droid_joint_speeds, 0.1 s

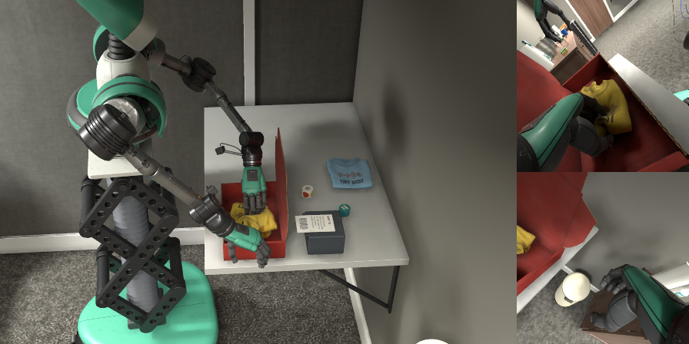R joints 22 123 -70 130 8 -11 98, 286 -458 159, 0 0 -100, 100 -10 0, 50, tips 15 14 125, 21 79 125, 4 79 125, -13 80 121, -28 82 109. L joints 55 18 -89 85 78 -46 -38, 351 -107 31, 0 0 -100, 13 99 0, 35, tips 15 -24 124, 21 -73 125, 4 -74 125, -13 -69 122, -28 -72 110. Torso joints 342. Base. Camera 87 -1654 1381, 15 78 -61, 98 -19 0

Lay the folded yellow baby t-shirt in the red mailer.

[0.00, 0.00, 0.00, 0.00, 0.00, 0.00, 0.00, 0.48, 0.000, 0.000, 0.000, 0.000, 0.000, 0.000, 0.000, 0.000, 0.000, 0.000, 0.000, 0.000, 0.000, 0.000, 0.000, 0.04, 0.02, 0.02, 0.07, -0.01, -0.04, 0.06, 0.65, 0.000, 0.000, 0.000, 0.002, 0.013, 0.003, 0.001, 0.017, 0.009, 0.000, 0.000, 0.000, 0.000, 0.000, 0.000, 0.000, 0.000, 0.000, 0.00]
